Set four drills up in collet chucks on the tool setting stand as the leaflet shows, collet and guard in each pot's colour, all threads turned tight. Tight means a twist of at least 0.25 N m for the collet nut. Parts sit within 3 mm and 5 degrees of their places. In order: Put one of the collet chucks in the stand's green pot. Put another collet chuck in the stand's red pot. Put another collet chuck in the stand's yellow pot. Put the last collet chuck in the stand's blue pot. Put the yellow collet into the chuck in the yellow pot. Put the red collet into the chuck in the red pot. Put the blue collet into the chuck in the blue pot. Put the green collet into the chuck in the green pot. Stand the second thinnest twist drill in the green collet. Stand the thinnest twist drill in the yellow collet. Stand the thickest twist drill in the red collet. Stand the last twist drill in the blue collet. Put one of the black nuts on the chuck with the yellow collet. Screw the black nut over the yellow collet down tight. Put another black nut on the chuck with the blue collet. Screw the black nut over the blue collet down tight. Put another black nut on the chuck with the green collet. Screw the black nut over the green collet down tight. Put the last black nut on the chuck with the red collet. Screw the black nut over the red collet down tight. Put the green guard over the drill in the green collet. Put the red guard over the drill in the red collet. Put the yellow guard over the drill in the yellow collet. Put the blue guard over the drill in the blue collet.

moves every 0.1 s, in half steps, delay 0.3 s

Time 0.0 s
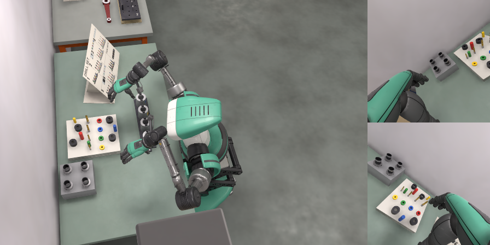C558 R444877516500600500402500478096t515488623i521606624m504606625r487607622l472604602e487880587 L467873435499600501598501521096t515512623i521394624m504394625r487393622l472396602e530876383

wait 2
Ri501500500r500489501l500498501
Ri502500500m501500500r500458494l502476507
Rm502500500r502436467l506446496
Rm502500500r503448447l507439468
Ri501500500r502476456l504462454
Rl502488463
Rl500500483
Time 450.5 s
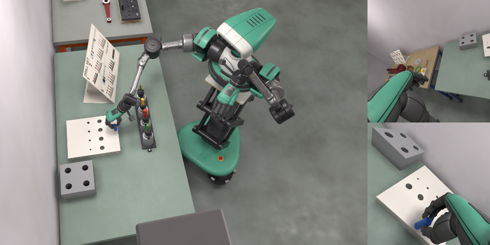C558 R430933508500600500406500465012t515532624i524558626m506559625r490541560l478541554e479865596 L562822473499600500561501579096t515512623i521394624m504394625r487393622l472396602e637833477

R541436564t501508498l500500499
R544440567499502498500r500501499
R545442569501504497500
R546446570l501501499
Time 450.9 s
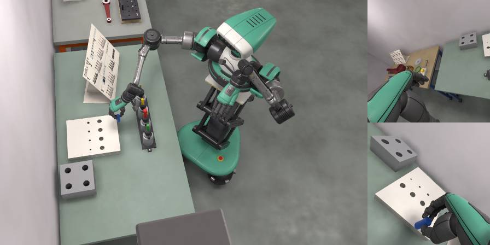C558 R436919517499600500406499467012t515532624i524558626m506559625r490542559l478540554e478860607 L562822473499600500561501579096t515512623i521394624m504394625r487393622l472396602e637833477

R547448572502502499500
R547450572502504499500
R548450574
R548452574501504497500
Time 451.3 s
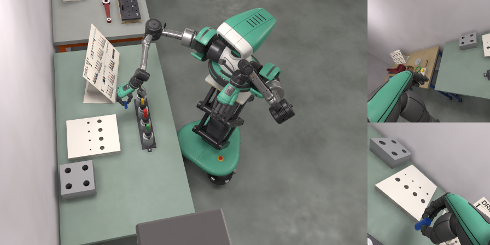C558 R446907533499600499405499469012t515532624i524558626m506559625r490543558l478541552e479857624 L562822473499600500561500579096t515512623i521394624m504394625r487393622l472396602e637833477

R547454572
R543460565502502499500
R539470556502502499500
R529484543
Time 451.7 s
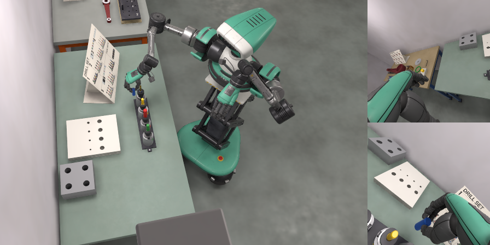C558 R456896549499600499404499472012t515532624i524558626m506559625r490543558l479541552e483859640 L562822473499600500561501579096t515512623i521394624m504394625r487393622l472396602e637833477

R518496529
R508500514t500507499
R503500505502502499500t500505499i499496499m500498499l500499501
Rr500499501
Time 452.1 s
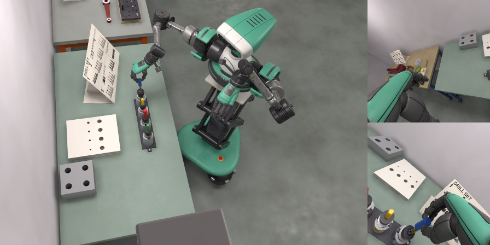C558 R463891560499600499404499473012t515532624i524558626m506559625r490543558l479541552e489862650 L562822473499600500561501579096t515512623i521394624m504394625r487393622l472396602e637833477

R501500497502500499500t501506498i499497499
Rl500500501
hold
hold
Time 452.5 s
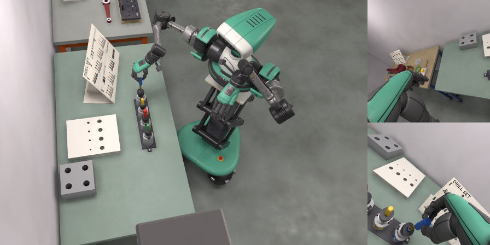C558 R464891561500600500404500474012t515532625i524557626m506559625r490542559l479541553e489862652 L562822473499600500561501579096t515512623i521394624m504394625r487393622l472396602e637833477

R498508501
R496516500
R496520500
R497520499
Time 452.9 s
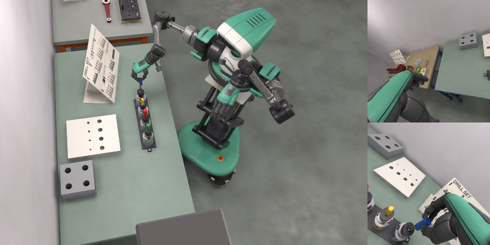C558 R464891561500600500404500473012t515532624i524558626m506559625r490542559l478541554e489862651 L562822473499600500561501579096t515512623i521394624m504394625r487393622l472396602e637833477

R501522502
R503526505
R501530506
R500534504
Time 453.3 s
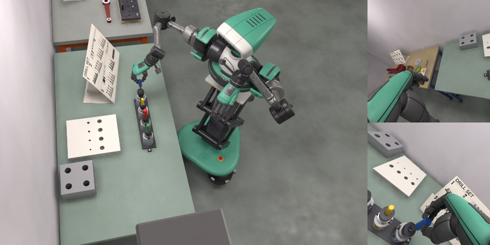C558 R463896561500600500404500473012t515532624i524558626m506559625r490542559l478541554e490863652 L562822473499600500561501579096t515512623i521394624m504394625r487393622l472396602e637833477

R499532503
R500528500
R500522500
R502516499
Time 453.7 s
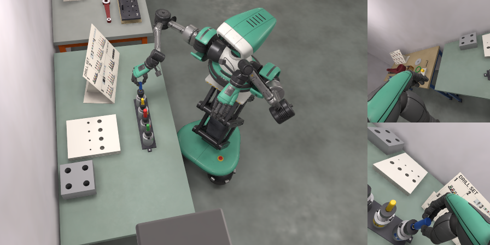C558 R463903562500600500404500473012t515532624i524558626m506559625r490542559l478541554e491864654 L562822473499600500561501579096t515512623i521394624m504394625r487393622l472396602e637833477

R501508502
hold
Rt500506499i499496499m500497499
R500502500t500507499i499495498
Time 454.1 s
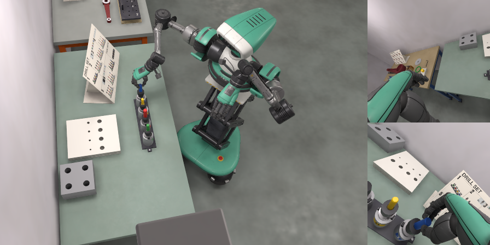C558 R463907561500600500404500473012t515532624i524558626m506559625r490542559l478541554e491864654 L562822473499600500561501579096t515512623i521394624m504394625r487393622l472396602e637833477

Rt500505499i499496499
Rt500502500i500499500m500499500
Rt500500499i500501500m500501500
Rt500499500i500502500m500502500
Rt500498500i500502500m500503500
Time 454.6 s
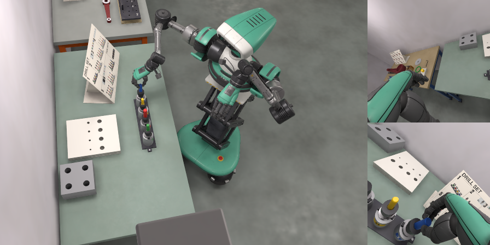C558 R463907561500600500404500473012t515532625i524557626m506559625r490542559l478541554e491864654 L562822473499600500561501579096t515512623i521394624m504394625r487393622l472396602e637833477

Rt500497500i500503500m500503500
Rt500494500i500507500m500505500r500500501l500500501
Ri500509500m500507500r500498503l500500502
Ri500507499r500499505
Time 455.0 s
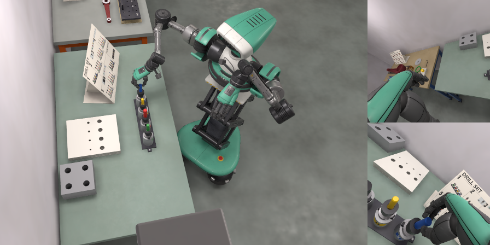C558 R464907562500600500404500473016t515530625i524560626m506562625r490542559l478541554e491864654 L562822473499600500561501579096t515512623i521394624m504394625r487393622l472396602e637833477

Rr500499505l500500502
hold
R500500500l500500502
R500496500r500500501
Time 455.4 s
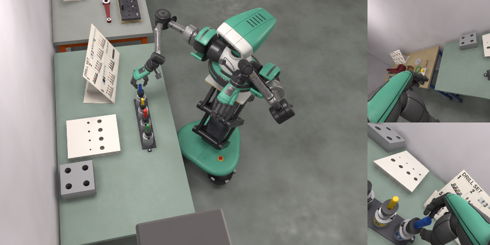C558 R464907562500600500404500473029t514525625i524568625m506569625r490540563l478541556e491864654 L562822473499600500561501579096t515512623i521394624m504394625r487393622l472396602e637833477

R500482500
R500464500t501498500i500502500m500503500l501499502
R500448500t501492500i500508500m500508500
R499438498t500487500i500513500m500513500
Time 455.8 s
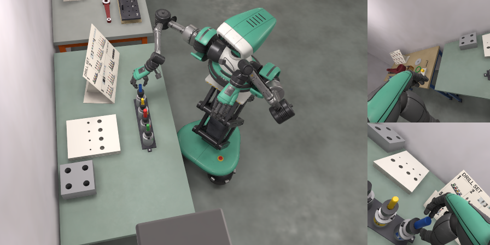C558 R463907562500600500404500473030t514524625i524569625m506569625r490540565l478541558e491864654 L562822473499600500561501579096t515512623i521394624m504394625r487393622l472396602e637833477

R495436498t500487500i500513500m500512500
R487438498
R476442495
R471448493
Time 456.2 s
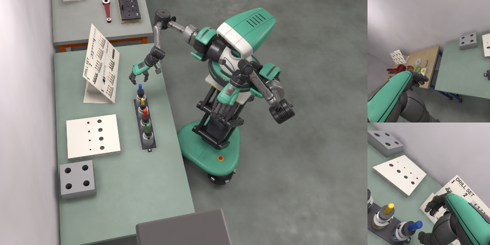C558 R463895561500600500404500473049t515515625i524579625m506579625r490540566l479540559e490863653 L562822473499600500561501579096t515512623i521394624m504394625r487393622l472396602e637833477

R474458494
R480470497
R490486499
R497496499
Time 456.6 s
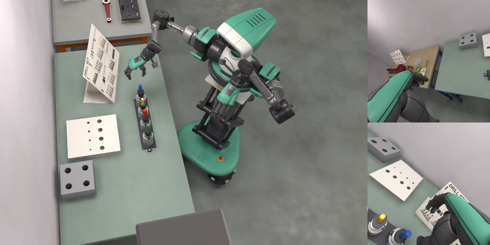C558 R458883560500600500404500473060t515509625i524584625m506584625r490540566l479540559e488861649 L562822473499600500561501579096t515512623i521394624m504394625r487393622l472396602e637833477

hold
hold
hold
hold
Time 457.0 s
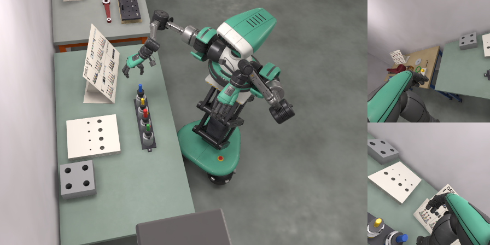C558 R456880560500600500404500473061t515509625i524584625m506584625r490540566l479540559e487860648 L562822473499600500561501579096t515512623i521394624m504394625r487393622l472396602e637833477

R500500500
hold
hold
hold
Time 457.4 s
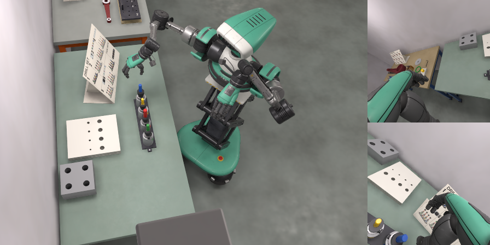C558 R456880560500600500404500473061t515509625i524584625m506584625r490540566l479540559e487860648 L562822473499600500561501579096t515512623i521394624m504394625r487393622l472396602e637833477

hold
hold
hold
hold
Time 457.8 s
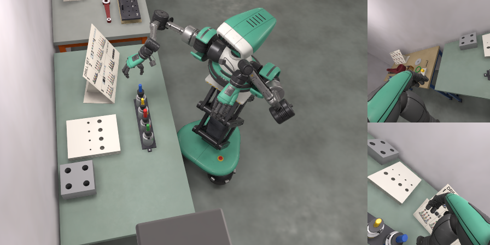C558 R456880560500600500404500473061t515509625i524584625m506584625r490540566l479540559e487860648 L562822473499600500561501579096t515512623i521394624m504394625r487393622l472396602e637833477

done
